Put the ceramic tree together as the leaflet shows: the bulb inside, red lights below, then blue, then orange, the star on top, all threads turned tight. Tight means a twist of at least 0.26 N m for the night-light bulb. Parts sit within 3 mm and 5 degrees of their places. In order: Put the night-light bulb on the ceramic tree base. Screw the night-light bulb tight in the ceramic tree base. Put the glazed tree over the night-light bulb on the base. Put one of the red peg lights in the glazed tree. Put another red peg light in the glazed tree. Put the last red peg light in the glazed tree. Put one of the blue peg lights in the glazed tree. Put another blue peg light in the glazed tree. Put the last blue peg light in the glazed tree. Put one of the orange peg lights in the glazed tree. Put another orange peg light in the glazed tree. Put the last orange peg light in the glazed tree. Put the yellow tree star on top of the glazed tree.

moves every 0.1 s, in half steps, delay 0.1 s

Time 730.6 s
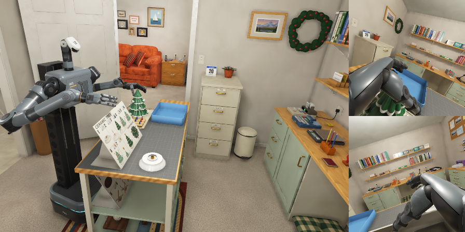C524 R406625577564546561576472442096t517487622i529606624m506607625r482607621e282648529 L433655710562547437423522441096t517513622i529394624m506393625r482393621e300661735

hold
R500496500 L500496500
R500484500e500484500 L500484500e500484500
R500470500e499468502 L500470500e500468500
R500456500e500458500 L500458500e500458500
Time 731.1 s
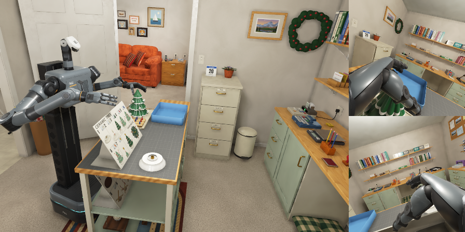C524 R406623577564546561576472442096t517487622i529606624m506607625r482607621e282647529 L433652710562547437423522441096t517513622i529394624m506393625r482393621e300660735

R500448500e504454498 L499448502e503458502
R500448500e504454498 L500448500e503458502
R500456500e500456500 L500456500e500458500
R500458500e500458500 L500458500e500458500
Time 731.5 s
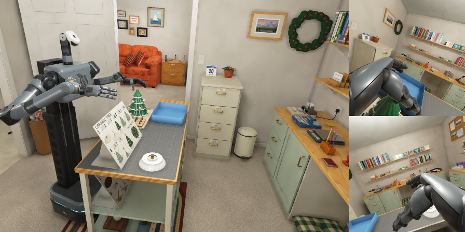C524 R406612577564546561576472442096t517487622i529606624m506607625r482607621e283637528 L433642710562547437423522441096t517513622i529394623m506393625r482393621e300651736

R500458500e500458500 L500458500e500458500
R500458500e500458500 L500458500e500458500
R500458500e500458500 L500458500e500458500
R500458500e500458500 L500458500e500458500
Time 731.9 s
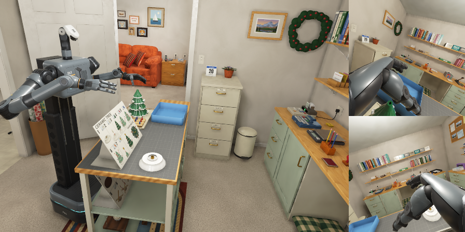C524 R406603577564546561576472442096t517487622i529606624m506607625r482607621e283628528 L433633710562547437423522441096t517513622i529394623m506393625r482393621e300642736

R500464500e497460500 L500462500e498458499
R500474500e494466505 L500472500e495458497
R500488500e495482504 Le497474498
hold
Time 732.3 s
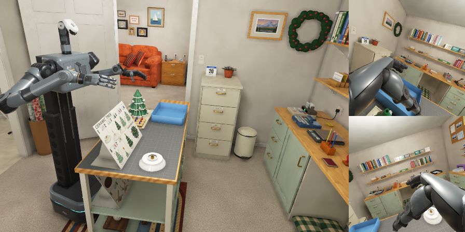C524 R406596577564546561576472442096t517487622i529606623m506607625r482607621e282619529 L433625710562547437423522441096t517513622i529394623m506393625r482393621e300633735

hold
hold
R500498500
hold
Re509528511
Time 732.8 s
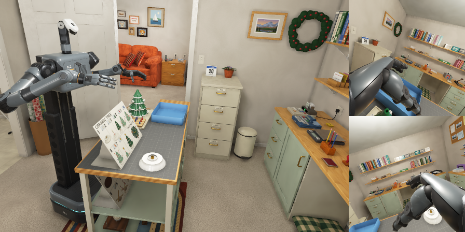C524 R406597577564546561576472442096t517487622i529606623m506607625r482607621e282619529 L433626710562547437423522441096t517513622i529394623m506393625r482393621e300632735

Re520558527
Re526572536
Re530570541
Re532566545
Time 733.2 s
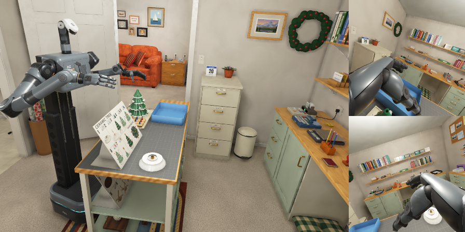C524 R406596577564546562576472442096t517487622i529606623m506607625r482607621e285629534 L433626710562547437423522441096t517513622i529394623m506393625r482393621e300632735

Re532562548
Re534558552
R500500500e538554554
Re538550557
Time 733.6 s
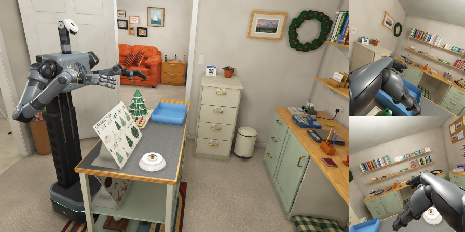C524 R406596577564546562576471442096t517487622i529606623m506607625r482607621e292642544 L433626710562547437423522441096t517513622i529394623m506393625r482393621e300632735

Re526532539
hold
hold
hold
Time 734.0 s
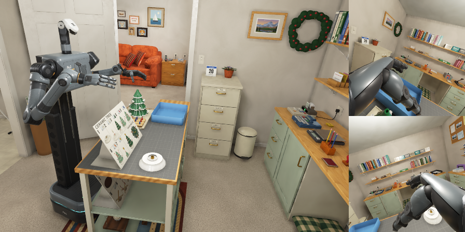C524 R406596577564546561576471442096t517487622i529606623m506607625r482607621e298649552 L433626710562547437423522441096t517513622i529394623m506393625r482393621e300633735

B497500495
B489500484
B480501469
R489496502 L493496500 B471501456
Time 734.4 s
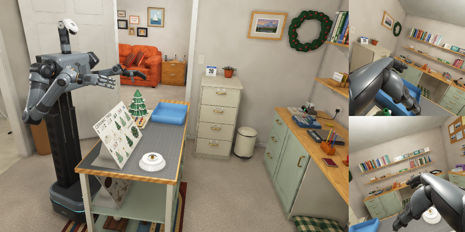C524 R404597576565546560575472441096t517487622i529606623m506607625r482607621e294649553 L433626708561547436422522442096t517513622i529394623m506393625r482393621e299632736

B464502446
B458502437
B453503429
R499500502 B450503426
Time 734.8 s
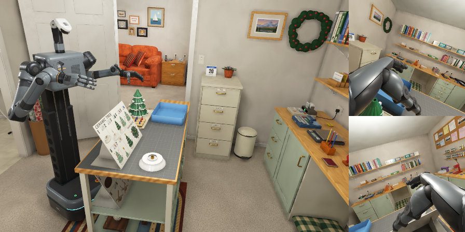C524 R377596568574546550565471430096t517487622i529606623m506607625r482607621e266649563 L427626695550547427414522455096t517513622i529394623m506393625r482393621e300633743

L502500501 B448504424
L499500502 B448504424
B451503428
B455503435
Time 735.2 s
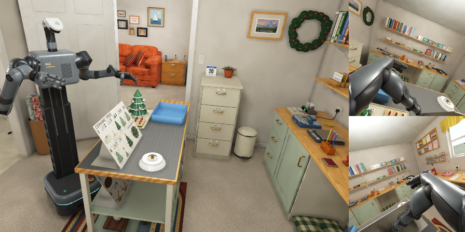C524 R337596566583546532548471417096t517487622i529606623m506607625r482607621e228649585 L415626677532547418406522476096t517513622i529394623m506393625r482393621e302633753

B460503441
B466502450
B474501465
R507502497 L503502500 B483501478
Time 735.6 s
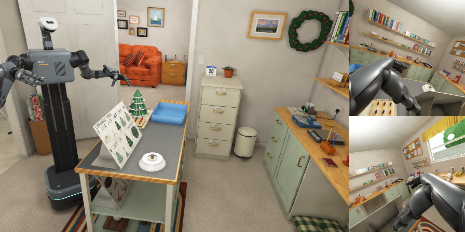C524 R305596570587546516532471410096t517487622i529606623m506607625r482607621e202649609 L402626666517546413403522493096t517513622i529394623m506393625r482393621e305633760

B492501488
R508502496 L507502497 B501501493
R506502495 L505502496 B510500487
B518500474
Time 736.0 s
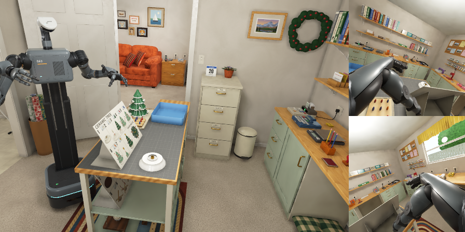C524 R298596573588546512528471408096t517487622i529606623m506607625r482607621e196649615 L399625664513546412403522497096t517513622i529394623m506393625r482393621e306633763

R500502493 L500502493 B526500460
R497502493 B533499450
L500500493 B540498439
R499502494 B545497432
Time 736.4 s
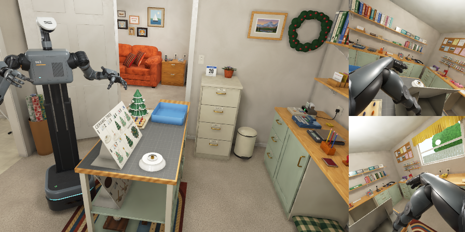C524 R292596561589546504519471406096t517487622i529606623m506607625r482607621e195649613 L401626642505546412403522506096t517513622i529394623m506393625r482393621e317633749

B549497427
L498500496 B553496422
B555496419
B557495417
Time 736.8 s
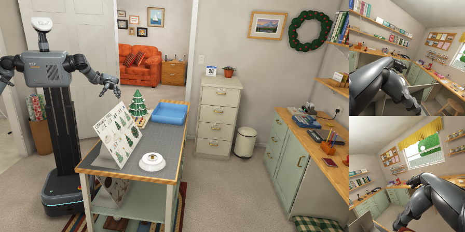C524 R274596538588546486500471404096t517487622i529606623m506607625r482607621e188649609 L397626596487547413406522526096t517513622i529394623m506393625r482393621e337633717

B557495419
B557495420
R496500499 B554496426
B551496430
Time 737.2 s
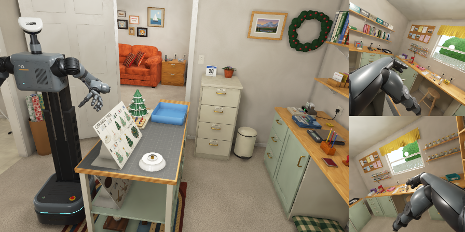C524 R246596517582546465476472407096t517487622i529606623m506607625r482607621e181649607 L379626543466547418415522548096t517513622i529394623m506393625r482393621e351633676

B545496436
L499498504 B539497445
R501498506 B533498456
B527498466
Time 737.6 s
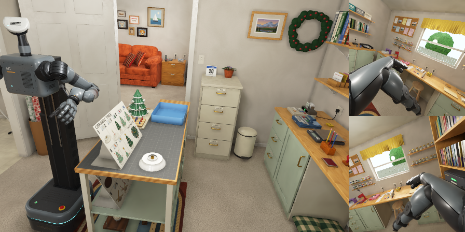C524 R220597505573546450458472414096t517487622i529606623m506607625r482607621e174649607 L356626504450547427426522564096t517513622i529394623m506393625r482393621e355633641

R505498503 L504498505 B519498475
B511499486
L505498506
hold
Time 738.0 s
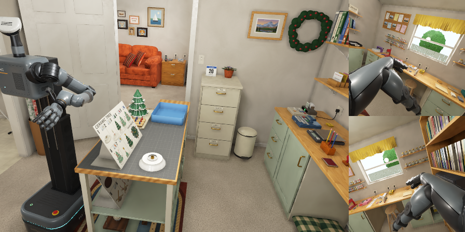C524 R209597501569546444452472417096t517487622i529606623m506607625r482607621e171649606 L344626490445547431432522570096t517513622i529394623m506393625r482393621e354633626

R504496505
hold
hold
B500500500
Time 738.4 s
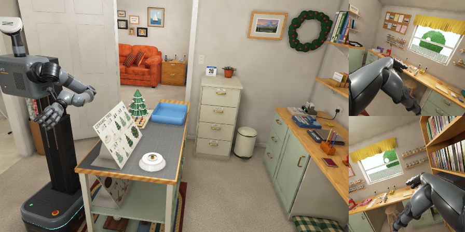C524 R210596502569546444452471417096t517487622i529606623m506607625r482607621e171649606 L345625491445546431432522569096t517513622i529394623m506393625r482393621e354632626

B502500502
B505500505
B509500509
B514500514
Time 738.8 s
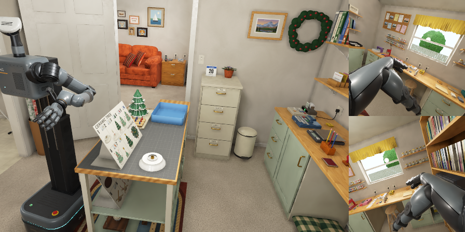C524 R210596501569546444452471417096t517487622i529606623m506607625r482607621e171649605 L345625490445546431431522569096t517513622i529394623m506393625r482393621e354632626

B519500519
B523501523
R501502496 L501500498 B527501527
B531501530
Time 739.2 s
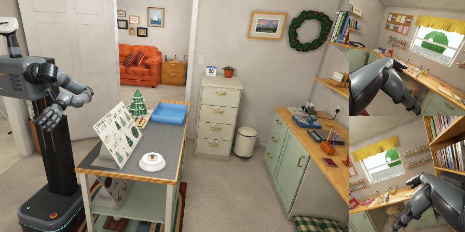C524 R212596491571546447456471415096t517487622i529606623m506607625r482607621e169649593 L348626486448547428429522566096t517513622i529394623m506393625r482393621e351632622

B534501533
B538502537
L500502497 B542502540
B547502542
